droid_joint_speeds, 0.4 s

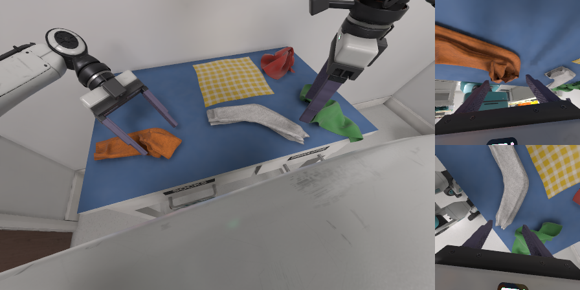R joints 110 79 -88 123 -74 105 2, 336 -344 862, 0 0 -100, 71 -71 0, 84. L joints 82 27 -83 70 131 -98 -96, 411 56 802, -61 -45 -65, 60 -80 0, 103. Torso joints 183. Base. Head -19 58. Camera 135 -22 1137, 50 -17 -85, -32 -95 0

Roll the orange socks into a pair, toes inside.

[0.00, 0.00, 0.00, 0.00, 0.00, 0.00, 0.00, 0.34, 0.19, 0.08, -0.04, 0.43, -0.26, 0.18, 0.30, 0.19, 0.000, 0.000, 0.000, 0.000, 0.00, 0.00]
